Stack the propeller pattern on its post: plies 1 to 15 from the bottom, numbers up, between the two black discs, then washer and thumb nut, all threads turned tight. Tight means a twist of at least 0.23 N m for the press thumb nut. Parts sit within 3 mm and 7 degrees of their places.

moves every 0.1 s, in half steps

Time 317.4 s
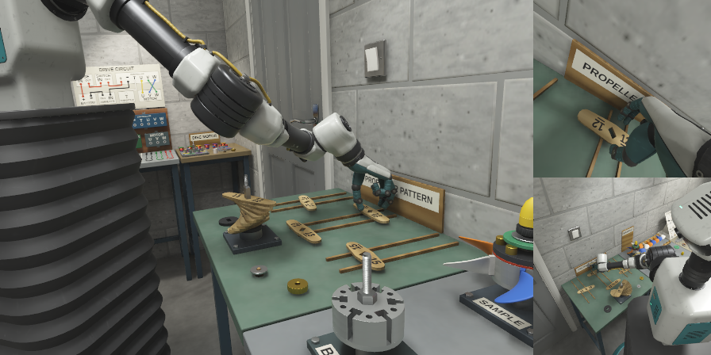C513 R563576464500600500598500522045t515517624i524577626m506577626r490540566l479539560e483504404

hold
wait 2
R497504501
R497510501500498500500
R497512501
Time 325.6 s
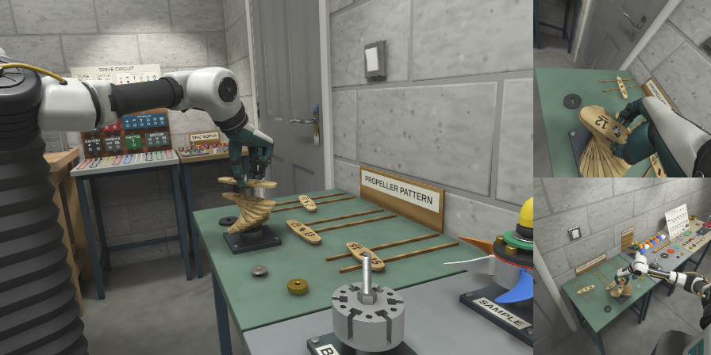C513 R489548437498600503556499583032t515522624i524569625m506568625r490543556l478542551e414500365

R499518502
R497520501
R497524501
R497526501
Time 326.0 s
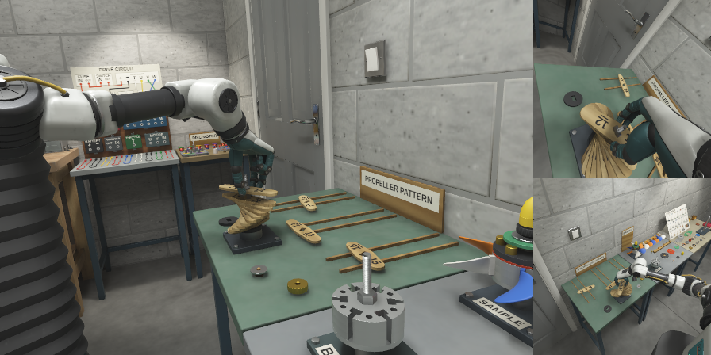C513 R489552437498600503556499583032t515522624i524569625m506568625r490543556l478542551e413503368

R500520500
R497512501t500514497i499492498m500495499
Rt500505500i500497500m500498500
R497498501t500499500i500501500m500501500
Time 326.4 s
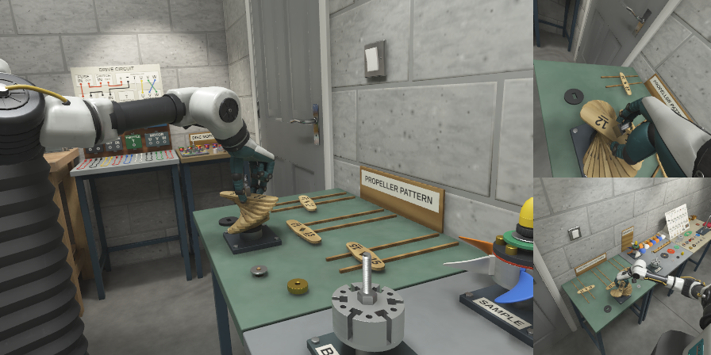C513 R489556437498600503556499583033t515521624i524570626m506569626r490543556l478542551e412505369

Rt500497500i500503500m500503500
Rt500495500i500505500m500505500
Rt500494500i500507500m500508500r500498503l500498504
Rt500497500i500505500m500506500r500499503l500499503
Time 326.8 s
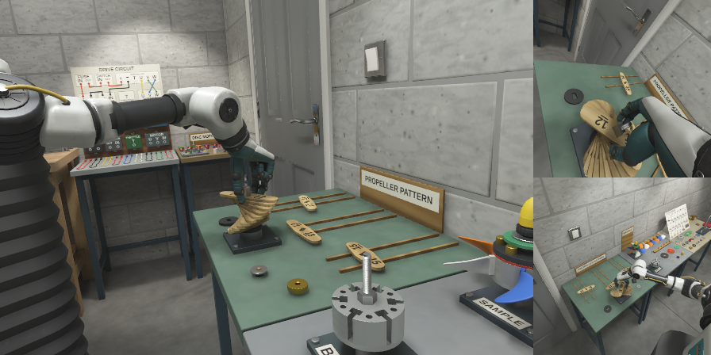C513 R489556437498600503556499583045t515516624i524576626m506576626r490542558l478541553e412504369

Rt501500500i500502500m500503500r500498506l501498506
R504486500500502500500t500502500i500499500m500499500l501500503
R516472498500506500500l500500503
R540460502498516499500r500500502l500500502
